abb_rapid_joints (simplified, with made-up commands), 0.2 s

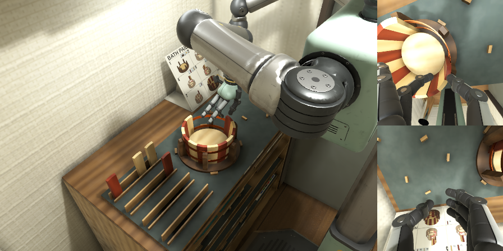R joints 98 39 -118 91 -66 6 53, 562 -263 199, 0 0 -100, 3 100 0, 24, tips 0 -22 145, 23 20 146, 0 20 146, -23 20 146. L joints 96 -9 -119 88 -68 6 -99, 452 -54 173, 4 13 -99, -26 -96 -14, 26, tips 0 22 145, 23 -100 131, 0 -21 146, -23 -101 131. Torso joints 930. Base. Camera -62 683 951, 51 -52 -68, -74 -67 -5
T_ROB_R: MoveAbsJ [97.9,38.7,-118.2,90.8,-66.4,5.6,53.3], v10, fine, tool0;
T_ROB_R: g_MoveTo 24.0;
T_ROB_R: Set_thumb [0.0,-21.9,144.5];
T_ROB_R: Set_index [23.0,19.8,146.3];
T_ROB_R: Set_middle [0.0,19.8,146.5];
T_ROB_R: Set_ring [-23.0,20.0,146.2];
T_ROB_L: MoveAbsJ [96.3,-8.6,-119.1,88.0,-67.9,5.7,-99.3], v10, fine, tool0;
T_ROB_L: g_MoveTo 25.8;
T_ROB_L: Set_thumb [0.0,22.5,145.1];
T_ROB_L: Set_index [23.0,-100.4,131.1];
T_ROB_L: Set_middle [0.0,-21.0,146.4];
T_ROB_L: Set_ring [-23.0,-100.6,130.8];
Set_torso [929.7];
Set_base [0.0,0.0,0.0];

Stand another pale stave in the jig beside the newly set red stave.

T_ROB_R: MoveAbsJ [97.9,38.6,-118.2,90.7,-66.4,5.6,53.4], v10, fine, tool0;
T_ROB_R: g_MoveTo 24.2;
T_ROB_R: Set_thumb [0.0,-22.1,144.5];
T_ROB_R: Set_index [23.0,19.9,146.2];
T_ROB_R: Set_middle [0.0,20.2,146.4];
T_ROB_R: Set_ring [-23.0,20.1,146.2];
T_ROB_L: MoveAbsJ [97.0,-0.8,-117.9,90.5,-69.8,6.4,-91.6], v300, fine, tool0;
T_ROB_L: g_MoveTo 26.3;
T_ROB_L: Set_thumb [0.0,22.4,145.0];
T_ROB_L: Set_index [23.0,-102.0,129.2];
T_ROB_L: Set_middle [0.0,-20.8,146.3];
T_ROB_L: Set_ring [-23.0,-102.2,129.1];
